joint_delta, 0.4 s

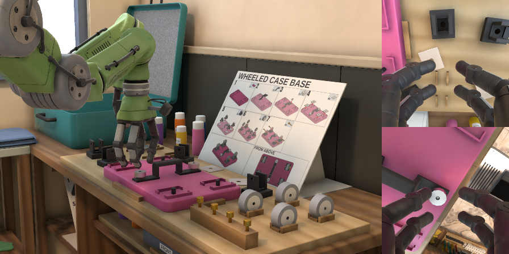R joints -36 -27 69 62 131 133 -42, 378 21 98, 0 0 -100, -87 -50 0, 33, tips 18 -24 147, 18 25 146, -18 25 147, -18 -25 146. L joints 13 2 34 82 105 165 3, 490 290 135, 0 0 -100, -1 100 0, 24, tips 19 20 146, 18 -20 147, -18 -20 147, -18 20 147. Torso joints 771. Base. Camera -167 -1060 404, 53 83 -19, 84 -54 0

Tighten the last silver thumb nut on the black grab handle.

R499460569449525460068499i500500500m500500500r500500500 L500500500500500500500501t500501500i500499500m500500500r500500500 B500500500
